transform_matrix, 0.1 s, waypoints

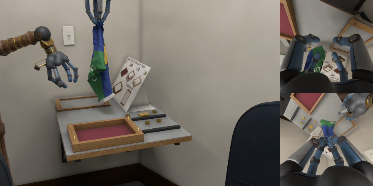R 502 -353 529, 0 0 -100, 80 60 0, 0, tips 0 -5 179, 13 4 180, 3 12 177, -12 1 180. L 441 -184 200, 20 -32 -92, -15 92 -36, 68, tips 0 44 179, 44 0 179, 0 -44 179, -44 0 179. Base. Camera -886 -980 587, 92 26 -29, 28 -96 1
right matrix: -0.598 0.802 0.002 0.502 0.802 0.598 0.004 -0.353 0.001 0.004 -1.000 0.529; gripper: 0.000; thumb: 0.000 -0.005 0.179; index: 0.013 0.004 0.180; middle: 0.003 0.012 0.177; ring: -0.012 0.001 0.180
left matrix: -0.967 -0.154 0.202 0.441 -0.214 0.921 -0.324 -0.184 -0.136 -0.357 -0.924 0.200; gripper: 0.068; thumb: 0.000 0.044 0.179; index: 0.044 0.000 0.179; middle: 0.000 -0.044 0.179; ring: -0.044 0.000 0.179
base: 0.000 0.000 0.000

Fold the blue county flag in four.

right matrix: -0.601 0.799 0.001 0.502 0.799 0.601 0.004 -0.354 0.003 0.003 -1.000 0.529; thumb: 0.000 0.018 0.163; index: -0.021 0.000 0.155; middle: 0.000 -0.016 0.157; ring: 0.024 0.000 0.154
left matrix: -0.966 -0.057 0.251 0.435 -0.167 0.880 -0.444 -0.198 -0.195 -0.471 -0.860 0.219; gripper: 0.069; index: 0.045 0.000 0.179
